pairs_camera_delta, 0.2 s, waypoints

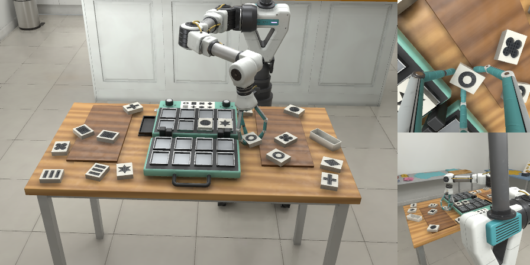R 202 21 1767, 15 84 52, 38 44 -82, 55, tips 0 -30 198, 32 16 199, -31 17 199. Base. Camera 976, 0 -85 -53

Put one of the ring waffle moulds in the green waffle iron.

position x=-1 y=-7 z=-4 rotation rx=+0.1 ry=+0.0 rz=+0.0 grip=-15 thumb thumb_x=+0 thumb_y=+12 thumb_z=-3 index index_x=-21 index_y=-10 index_z=-5 middle middle_x=+21 middle_y=-11 middle_z=-6 | base forward=+0 left=+0 turn_left=+0.0
